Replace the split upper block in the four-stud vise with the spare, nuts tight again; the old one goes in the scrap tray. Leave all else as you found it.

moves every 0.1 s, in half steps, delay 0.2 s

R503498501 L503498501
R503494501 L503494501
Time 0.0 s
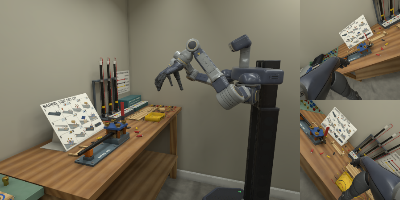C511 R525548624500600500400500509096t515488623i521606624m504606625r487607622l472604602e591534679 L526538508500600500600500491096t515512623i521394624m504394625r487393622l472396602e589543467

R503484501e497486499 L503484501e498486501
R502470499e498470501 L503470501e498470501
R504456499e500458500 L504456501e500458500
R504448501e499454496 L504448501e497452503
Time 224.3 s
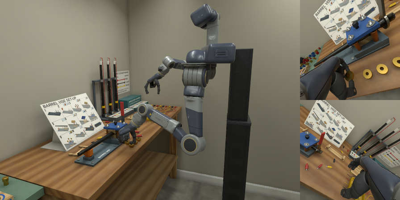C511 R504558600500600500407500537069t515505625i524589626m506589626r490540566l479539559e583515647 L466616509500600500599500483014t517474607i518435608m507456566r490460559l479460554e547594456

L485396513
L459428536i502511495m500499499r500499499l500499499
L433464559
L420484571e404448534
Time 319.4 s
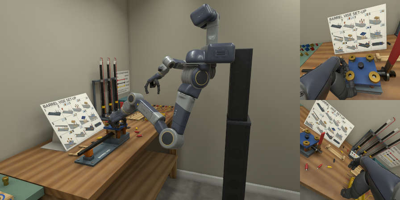C511 R504557600500600500407500537069t515505625i524589626m506589626r490540566l479539559e583514647 L450598532498591540600500506015t518475606i520434608m506456572r490460564l479461557e524589461

L500500500500544500500m500500497l500500498
L501500502500548500500m500500497r500500497l500500498
L501498502500550500500m500500497l500499498
L503500503500550500500
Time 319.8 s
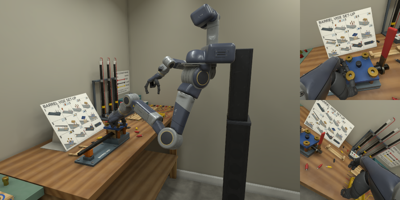C511 R504557600500600500407500537069t515505625i524589626m506589626r490540566l479539559e583514647 L450598532508591540598500481015t520474607i517434608m506456568r490460561l479461555e522587457

L503500503500550500500t499474485m500500497r500499498l500499498
L503500503500548500500
L505498503500534500500
L507498502500516500500t497475485m500499499r500499499l500499499
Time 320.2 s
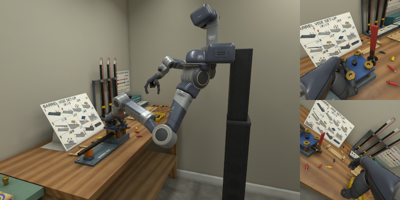C511 R503557600500600500407500537069t515505625i524589626m506589626r490540566l479539559e583514647 L450598532522591534585500447014t521474608i517434608m506456565r490459558l478460552e515582452

hold
hold
Lr500499499l500499500
Lt498484492i503517492
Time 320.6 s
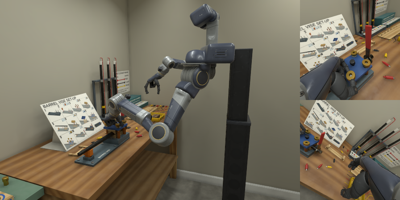C511 R503557600500600500407500537069t515505625i524589626m506589626r490540566l479539559e583514647 L450598532525591532578500438015t521474608i517433608m506455563r490458557l478459551e512580452

L507498502t500497499i501504499r500501500l500501500
L505496503t501501500i500499500r500501501l500501500
Lt501503500i500498500e494494495
L503486503500496500500t501504500i500496499
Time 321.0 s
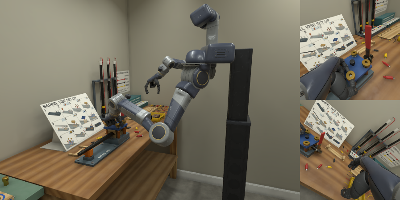C511 R504557600500600500407500537069t515505625i524589626m506589626r490540566l479539559e583514647 L450597532525591532578500438015t520474608i517433608m506455563r490459557l478459551e512580452

L499464509500484500500t499506499i499494499m500501502r500500501l501500501
L491456526500468500500t497507499i499492499m500501506r500501504l501502503
L477472553500452500500t496505499i499495500l501501505
L466490573500442500500m500500506
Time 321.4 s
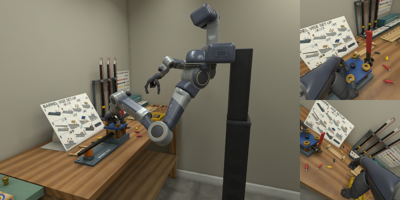C511 R504557600500600500407500537069t515505625i524589626m506589626r490540566l479539559e583514647 L450592534523591534583500444023t520480607i517427607m506456564r490459558l478459552e510579451

L464496580501442502500t498500500m500500505r500499504l500500502
L468504573501448502500m500500504l500500502
L477522553501458502500m500500503r500500504e477490553
L487532531499470503500l500500502
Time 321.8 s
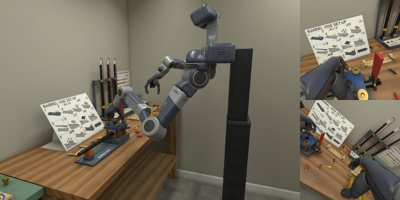C511 R504557600500600500407500537069t515505625i524589626m506589626r490540566l479539559e583514647 L442590550508591540598500482028t516483607i516424607m506456572r490459563l478460556e504577462

L497532509501482502500l500500502
L502524499500492500500
L501512497
hold
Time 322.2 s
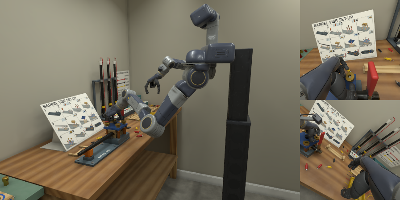C511 R504557600500600500407500537069t515505625i524589626m506589626r490540566l479539559e583514647 L439596557500591541600500501028t516483607i516424607m506456574r490460566l478460558e502577470

Ll501501501
hold
Lt501494500i501505500
hold
Li501505500
Li500505500
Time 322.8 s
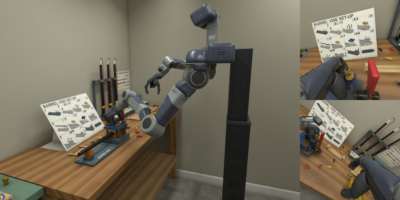C511 R504557600500600500407500537069t515505625i524589626m506589626r490540566l479539559e583514647 L439598557499592540600500502028t516483607i516424607m506456574r490460566l479461560e502577470

Li500505500
Li500505500
Lt500497500i500499500
Lt501496500i500499500
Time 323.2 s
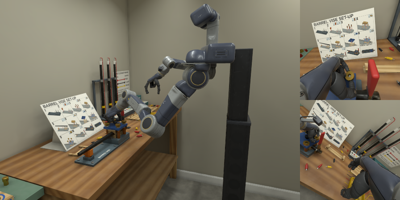C511 R504557600500600500407500537069t515505625i524589626m506589626r490540566l479539559e583514647 L439598557499592540600500502018t517476607i517432608m506456574r490460566l479461560e502577470

Lt501496500
Lt500498499i500504499
Lt501488495i503514494m500500498r500500498l500499498
Lt502479490i504522488m500500497r500500497l500500497
L501498497502506499500t503475487i505524485m500500497l501500497
L500498500503526501500m500500497r500500497l501500497
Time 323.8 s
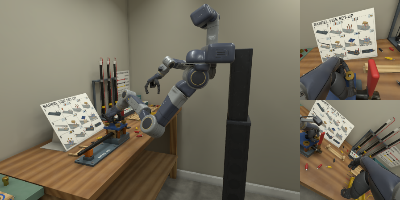C511 R504557600500600500407500537069t515505625i524589626m506589626r490540566l479539559e583514647 L439598556499592540600500502014t517473607i518433608m506456573r490460565l479461559e502577470

L500498500501542502500t502473486i500524485m500500497r500500497
L499500498500548500500m500500497l500500498
L501500497500548500500m500500497r499500497l500500498
L502502499500548500500
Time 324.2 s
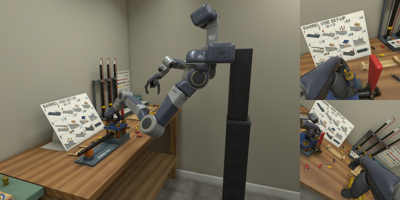C511 R504557600500600500407500537069t515505625i524589626m506589626r490540566l479539559e583514647 L439597557508591540598500480014t519473608i517433607m506456569r491460561l480461555e502576468

L502500499500548500500t499473483m500500497r500499497l500499498e474472489
L503500501500550500500
L503500501500542500500m500500497r500499498l500499498
L504500501500524500500
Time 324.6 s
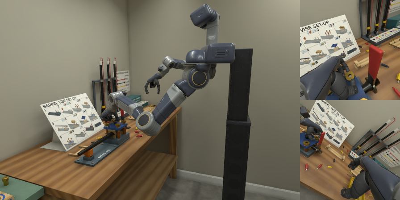C511 R504557600500600500407500537069t515505625i524589626m506589626r490540566l479539559e583514647 L439598556521591535585500447014t523473608i517434607m506456566r490460558l479460553e498572464

hold
Lt496473482m500499499r499499499l500499499
hold
L504498501t497482491i503516493r500499500
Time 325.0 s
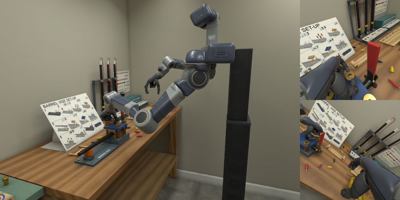C511 R504557600500600500407500537069t515505625i524589626m506589626r490540566l479539559e583514647 L439598556526591531576501435013t523473609i517434607m506456563r490459557l479459551e495569465

Lt500497499i501503499m500501500r501501501l500501501
L504496501t500501500i500499500m500501501
L504494501t500503500i500498500
L506486498498498501500t500504500i500497500
L511466495496486501500t499507501i499494500m500500502r500500501l501500501
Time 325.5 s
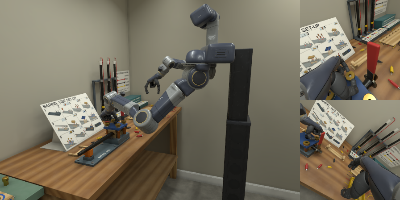C511 R504557600500600500407500537069t515505625i524589626m506589626r490540566l479539559e583514647 L439597556526591531576500435015t523474609i517433607m506456563r491459557l478459552e495569465

L522458491492472502500t496507499i499492500m500500506r499500504l501502502
L545472482485454505500t495505498i499494500m500500506r500501504l501501505
L562488476481440506500t496502498m500500506r500500506
L568496475481434506500t497501499m500500505l500500503e516520512
